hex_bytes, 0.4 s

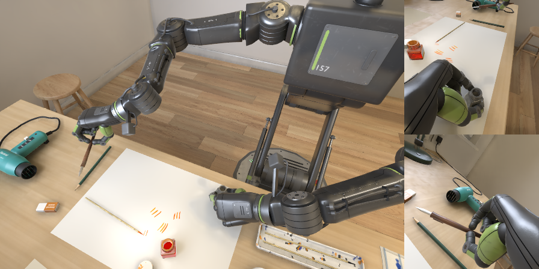R -317 479 426, -41 91 -9, -91 -42 -4, 0, tips 18 35 107, 19 53 108, 7 44 67, -10 42 60, -22 40 54. L 56 541 302, -16 74 65, 97 0 23, 15, tips 16 -25 124, 15 -64 126, 6 -45 62, -10 -43 56, -22 -42 51. Camera 559, 0 72 69, 100 -1 0

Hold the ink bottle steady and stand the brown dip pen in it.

89C77A6AB5BF7F2511FFF800800800800800800800800800800800800800800800800800800800800800FE9800800800800800800800800800800800800800800800
